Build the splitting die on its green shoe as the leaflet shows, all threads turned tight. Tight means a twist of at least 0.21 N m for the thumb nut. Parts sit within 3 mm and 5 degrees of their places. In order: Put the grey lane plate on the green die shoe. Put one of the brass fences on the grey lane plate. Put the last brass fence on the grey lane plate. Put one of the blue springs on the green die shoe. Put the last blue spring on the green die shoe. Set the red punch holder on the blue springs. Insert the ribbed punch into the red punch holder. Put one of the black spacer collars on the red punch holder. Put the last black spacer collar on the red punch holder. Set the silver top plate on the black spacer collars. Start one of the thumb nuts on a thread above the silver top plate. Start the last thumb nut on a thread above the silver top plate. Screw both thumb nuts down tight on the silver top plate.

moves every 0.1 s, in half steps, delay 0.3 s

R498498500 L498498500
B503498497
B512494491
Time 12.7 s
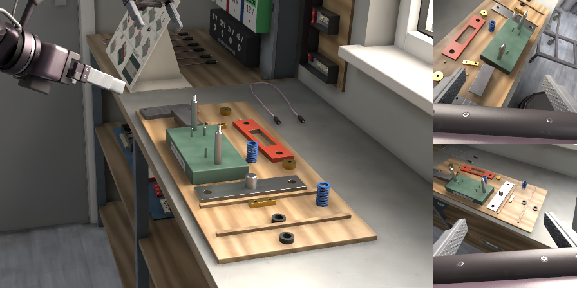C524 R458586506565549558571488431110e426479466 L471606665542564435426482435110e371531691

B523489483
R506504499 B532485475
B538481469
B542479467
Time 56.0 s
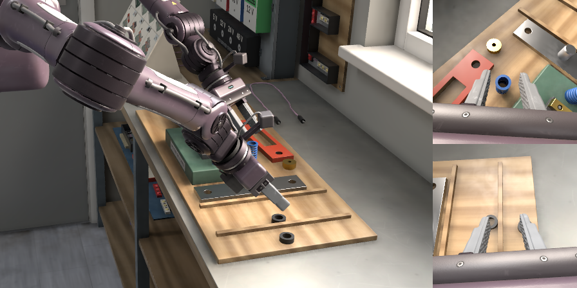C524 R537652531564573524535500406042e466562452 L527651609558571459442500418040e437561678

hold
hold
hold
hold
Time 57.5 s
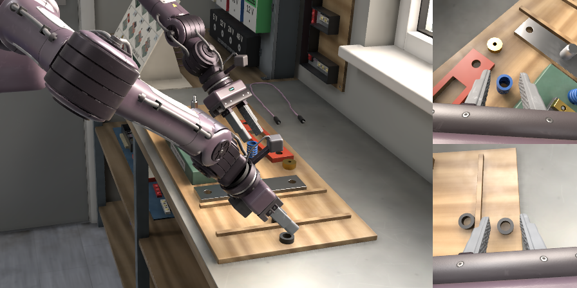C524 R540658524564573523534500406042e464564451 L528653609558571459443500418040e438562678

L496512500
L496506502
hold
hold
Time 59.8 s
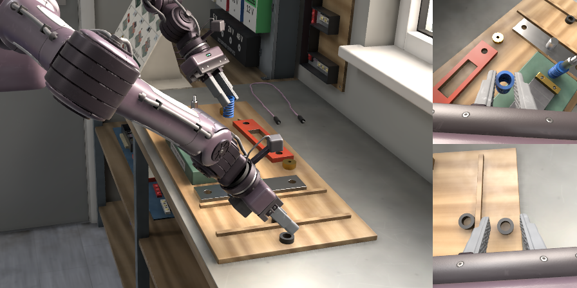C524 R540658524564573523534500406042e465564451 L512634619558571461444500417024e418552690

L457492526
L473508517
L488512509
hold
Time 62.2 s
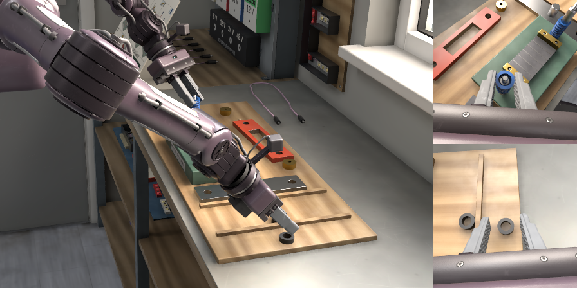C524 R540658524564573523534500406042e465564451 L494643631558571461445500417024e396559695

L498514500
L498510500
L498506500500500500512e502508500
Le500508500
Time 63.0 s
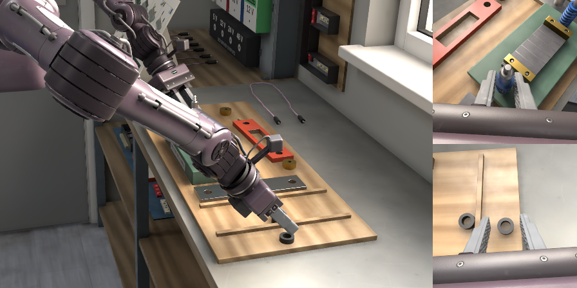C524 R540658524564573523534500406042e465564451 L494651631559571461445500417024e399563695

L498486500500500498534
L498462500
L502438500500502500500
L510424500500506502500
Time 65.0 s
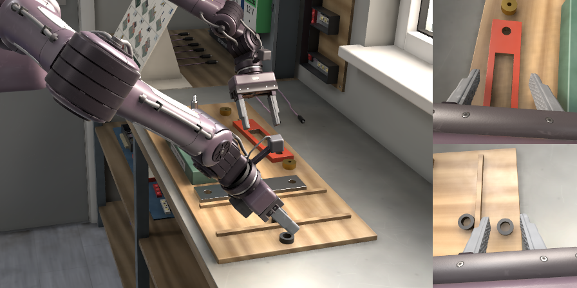C524 R540658524564573523534500406042e464564451 L535658636522579443407500463070e447565669

hold
L498510496
L500524492
L498526494
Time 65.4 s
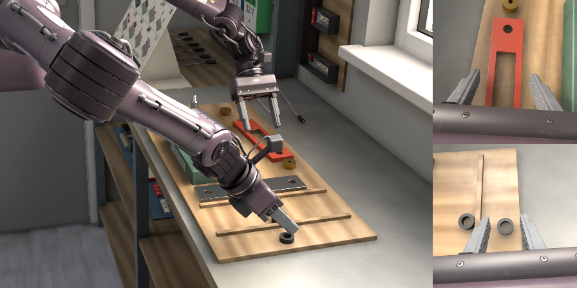C524 R540658524564573523534500406042e464564451 L535659636523579443407500463070e447566668

L496520500
L496514502
L498510502
L498506500
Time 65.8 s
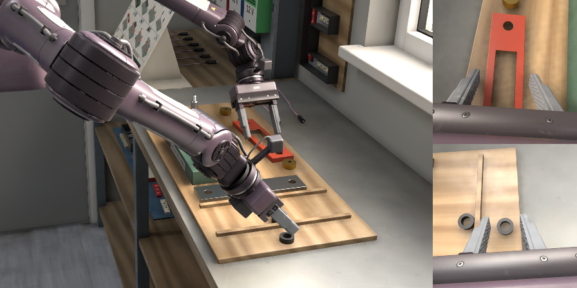C524 R540659524564573523534500406042e464564451 L535664635523579443407500463070e448569666

hold
hold
L496498500500500500460
L496498500500500500460
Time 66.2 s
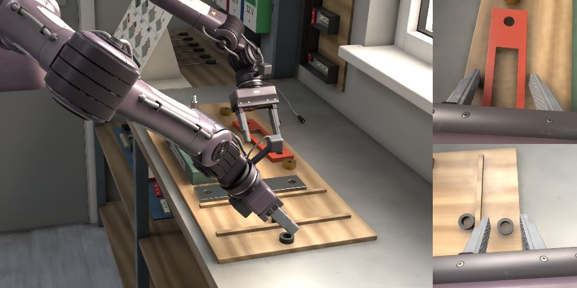C524 R540658524564573523534500406042e464564451 L536666635523579443407500463070e449571665

L496498500500500500460
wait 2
L498498502500500500460
L498498502500500500490
L498498502500500500490
L496496500500500500490
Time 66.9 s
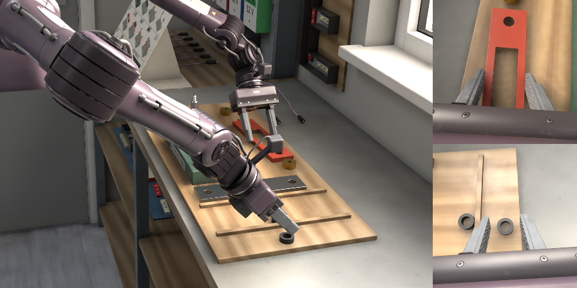C524 R540659524564573523534500406042e464564451 L535666635522579443407500463056e449571665

L496482500
L492464498
L482446491
L471434481
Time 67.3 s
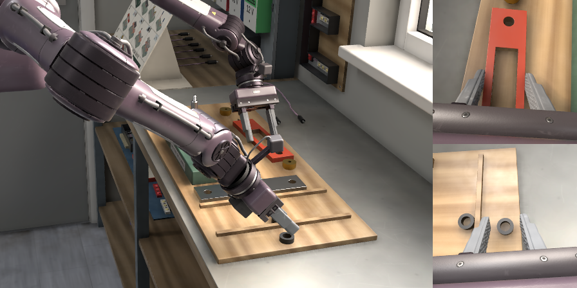C524 R540659524564573523534500406042e464564451 L535666635522579443407500463056e449571665

L457426470500502500500
L448426464500504500500
L442428457500504500500
L438430455498504500500
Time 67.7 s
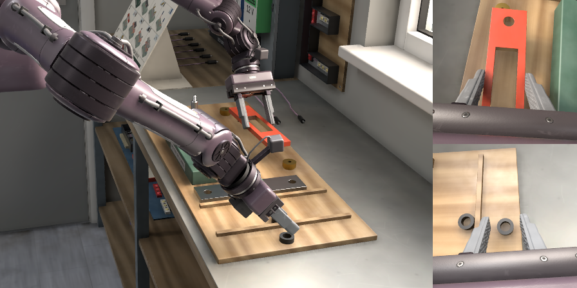C524 R540659524564573523534500406042e464564451 L531654632522579443407500463056e445563671

L436436453498506502500
L434442451
L432450449500504500500
L434460451500504500500
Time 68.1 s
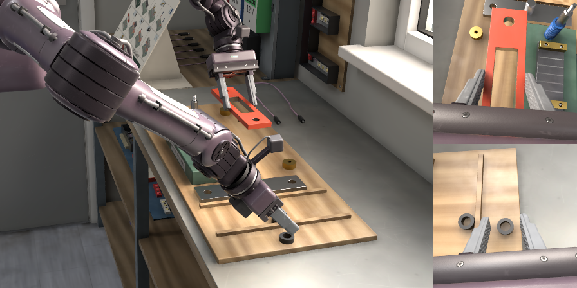C524 R540658524564573523534500406042e464564451 L519639622521579443406500466056e435553680

L446480460498504500500
L459500472498504500500
L475512483
L488516493
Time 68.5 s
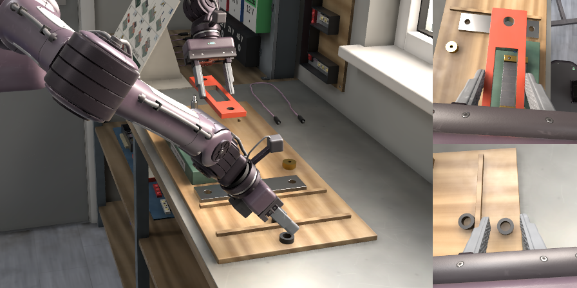C524 R540658524564573523534500406042e464564451 L505629611519580443405500469056e427548684

L494512500
hold
hold
hold
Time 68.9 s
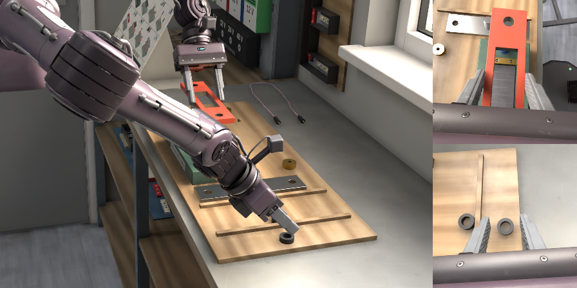C524 R540659524564573523534500406042e464564451 L500632608518579442405500470056e426549685

L498506500
L500518500
L500520500
L498516502
L496514502
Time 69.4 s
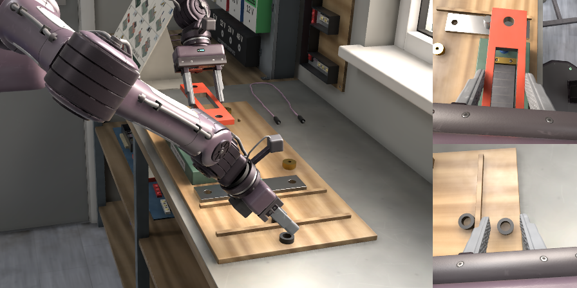C524 R540658524564573523534500406042e464564451 L500633608518579442405500470056e426550685

L496512500
L496512500
L498514500
L498520502
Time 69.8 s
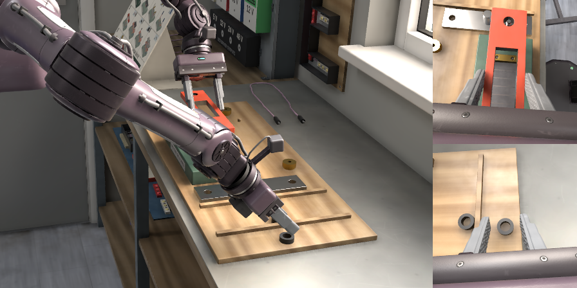C524 R540659524564573523534500406042e464564451 L501638608518579442405500470056e427552685

L498522502
L496516502
L496508502
L498504502
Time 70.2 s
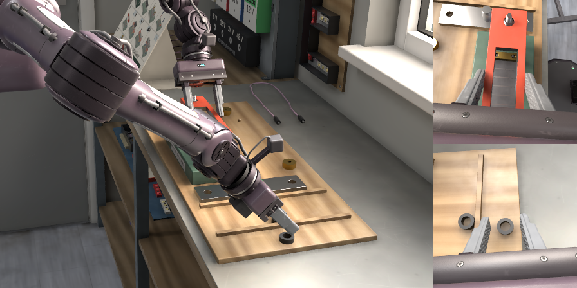C524 R540659524564573523534500406042e464564451 L501642608518579442405500470056e429554684

L498506500500500500510
L498504500
hold
hold
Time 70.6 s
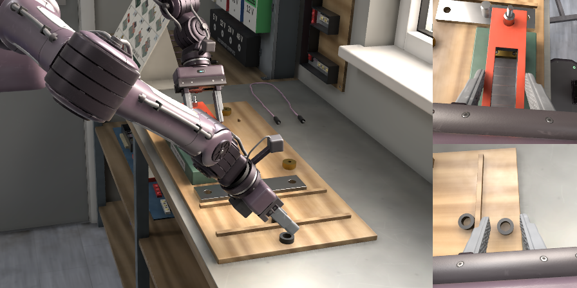C524 R540659524564573523534500406042e464564451 L501645608518579442405500470056e429555684

L496496502
L496482506e500484498
L493464516500500500492e490474504
L486460541500498500500e465480520
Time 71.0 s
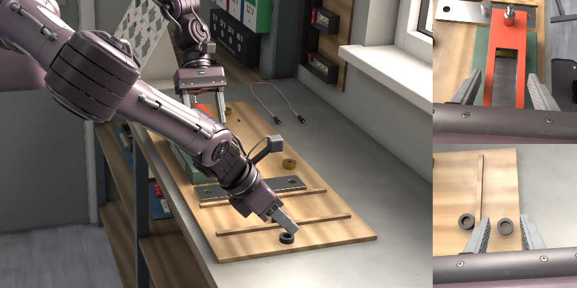C524 R540658524564573523534500406042e464564451 L501646608518579442405500470066e429556684

L479466569498496500500
L474476589496494498500
L470488599494494498500
L471500603496494500500
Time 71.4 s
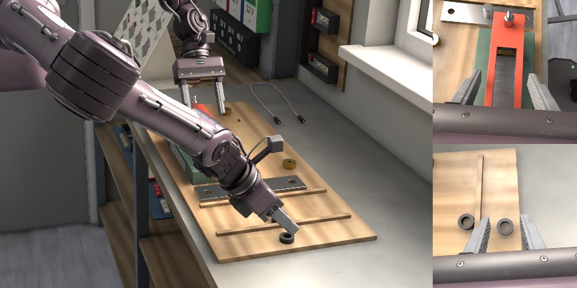C524 R540659524564573523534500406042e464564451 L500640612518579442405500469066e425552686

L473510601496494500500
L474524595496494498500
L474536589496494498500
L479548569498496500500
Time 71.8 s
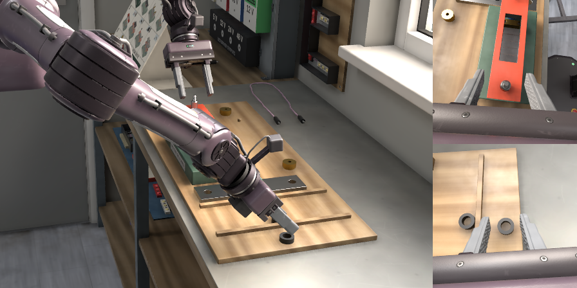C524 R540658524564573523534500406042e464564451 L494637633522577440406500465058e409552693

L486554547500496500500
L493548524500498500500
L496538510
L496520502
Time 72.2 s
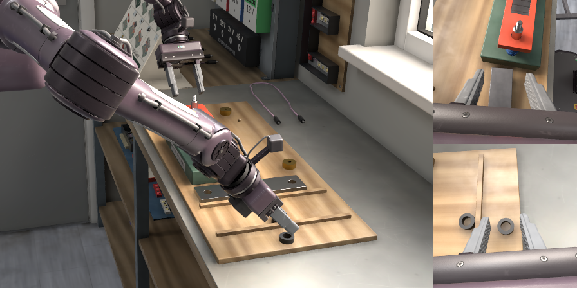C524 R540658524564573523534500406042e465564451 L489643651525575439408500461058e402555695

hold
hold
hold
hold
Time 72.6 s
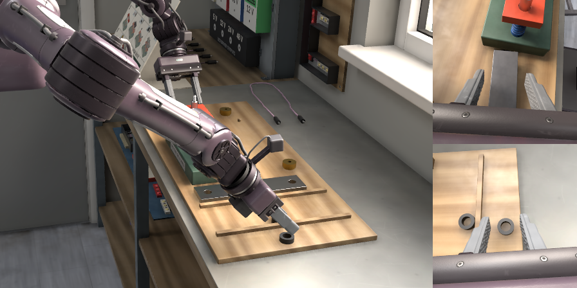C524 R540659524564573523534500406042e465564451 L488653656526575439408499460058e403558694

hold
L500498498
hold
hold
hold
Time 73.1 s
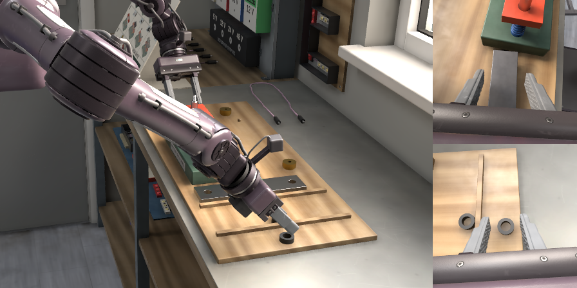C524 R540658524564573523534500406042e465564451 L488653656526575439408500460058e403558694

L500512494
L501524488500500498500
L500526492
L500520498
L498516500
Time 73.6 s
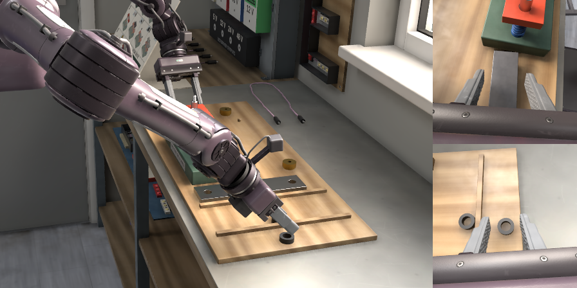C524 R540658524564573523534500406042e465564451 L488653656526575439408500460058e404559694

L498512500
hold
hold
L498498500
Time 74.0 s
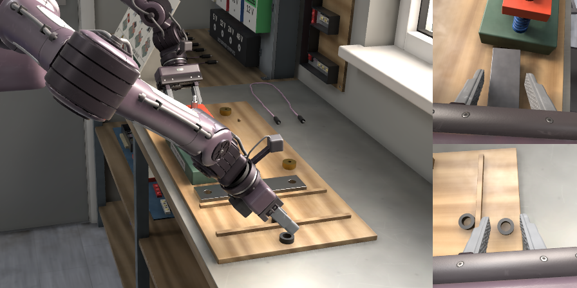C524 R540658524564573523534500406042e465564451 L489659654527575439408500460058e406561694

hold
L498498500500498500460
L498498498500498500460
L498498498500500500460
hold
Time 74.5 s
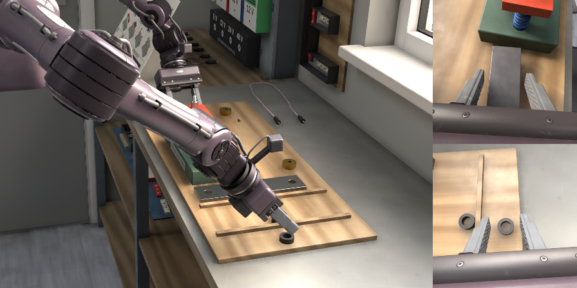C524 R540658524564573523534500406042e465564451 L489660654527575439408500460058e406561694

L498500500500500500460
L498500500500500500490
L498496500500500500490
L498484500500500500490
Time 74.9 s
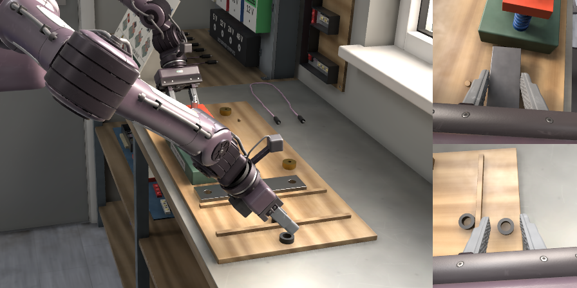C524 R540658524564573523534500406042e465564451 L489660654527575439409500459044e406561694

L498464500
L500438498
L498416498
L500402494
L503398488498502498500
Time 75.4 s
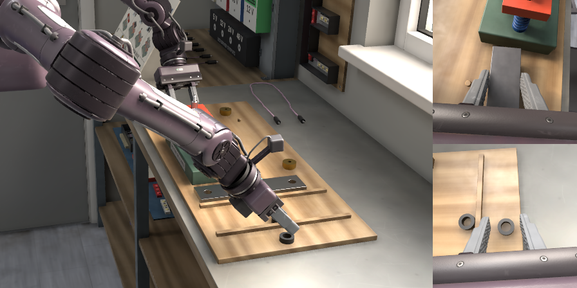C524 R540659525564574523534500406042e464564451 L489658654526575440409500459044e405560694

L505400476
L510402462
L512418447498504500500
L515436431500506500500
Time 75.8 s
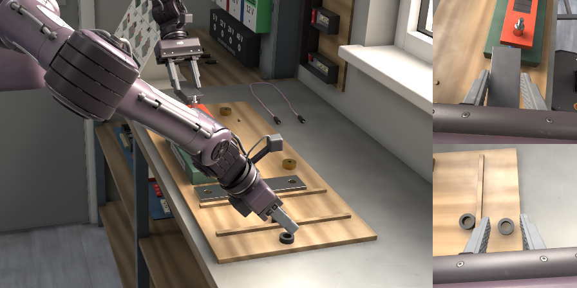C524 R540658524564573523534500406042e464564451 L489639653527575440408500460044e398555695

L520460417500506500500
L522480409498506498500e553484486
L520502407498506498500e559494485
L520518411500506500500e567504483
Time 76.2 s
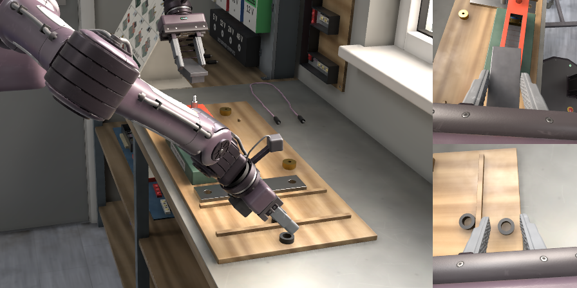C524 R540658524564573523534500406042e464564451 L492622642525575439407500462044e399551695

L518532417500506500500e569508479
L517538427498504498500e563510477
L511538444498504498500e549514482
L506534464
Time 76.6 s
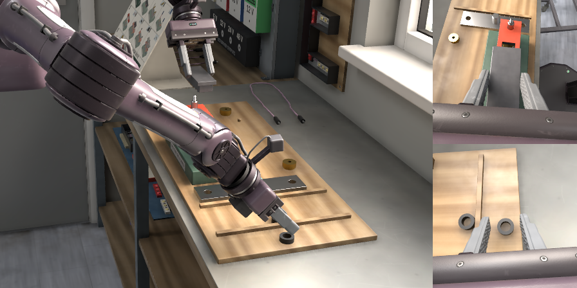C524 R540658524564573523534500406042e464564451 L497623622522575438406500467044e412550692

L503526482
L500518494500500500500
L498508500
hold
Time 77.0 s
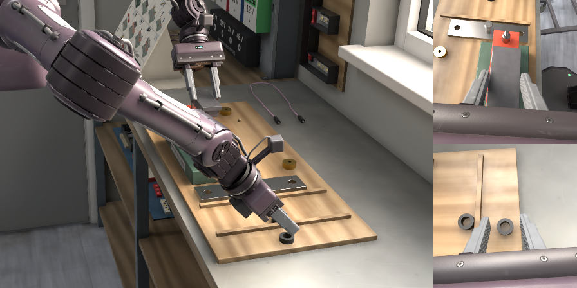C524 R540659524564573523534500406042e465564451 L500632609520575437405500470044e422552688

hold
hold
hold
hold
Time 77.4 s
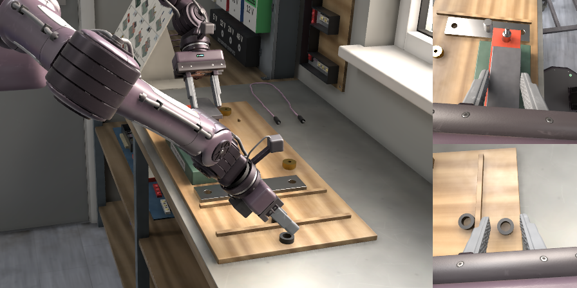C524 R540659524564573523534500406042e464564451 L501635608520575437405500470044e424554687

hold
L496494502
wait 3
R502510502 L498498502
R508524504500498500500 L500504500
R504526504 L500506500
R500520502 L498504502
R496514502
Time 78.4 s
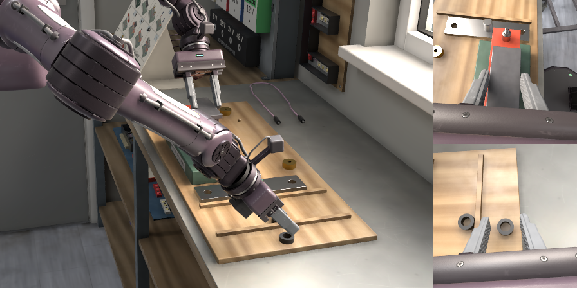C524 R540659524564573523534500406042e465564451 L500635608520575437405500470044e424554687

R496510500 L496496502
L496496502
R498500500 L496496500
L496498502
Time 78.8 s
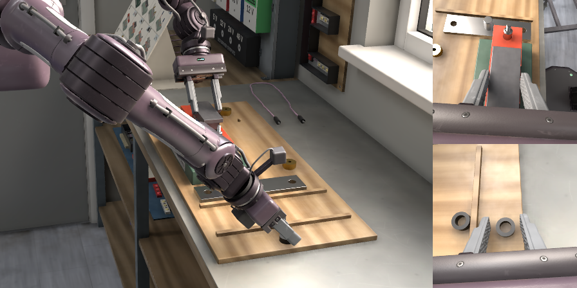C524 R541665525563574524535500406042e468566454 L501638608520575437405500470044e425555687

L498498502
L498502502
L498502500
L496500502
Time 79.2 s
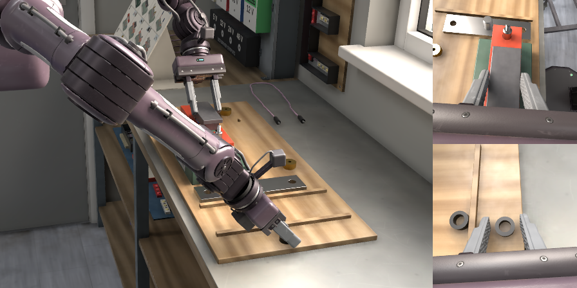C524 R541666525564573524535500406042e468566454 L501638608520575437405500470044e425555687

hold
hold
L498502502
L498510502
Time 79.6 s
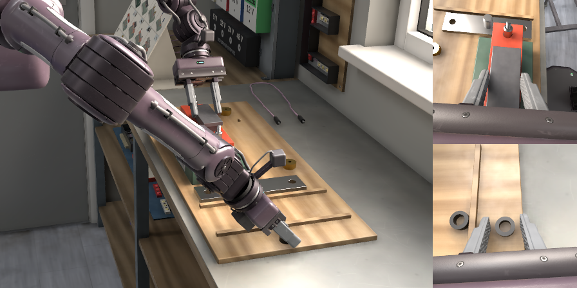C524 R541666525563574524535500406042e468566454 L501639608520575437405500470044e425556686

L496510500
R498498500500500500460 L496510500500500500510
R496498500500500500460 L496506500500500500507
R496498500500500500460
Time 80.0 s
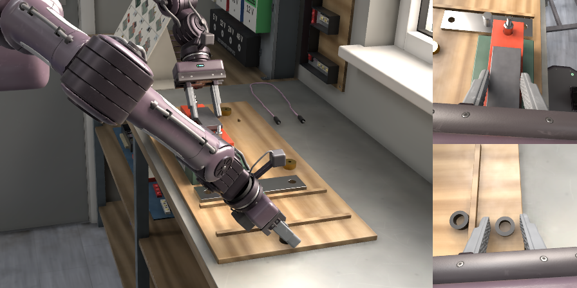C524 R541666525564574524535500406042e468566454 L501641608520575437405500470044e426557686

R498498500
L496500502
R498498502500500500471
R498498502
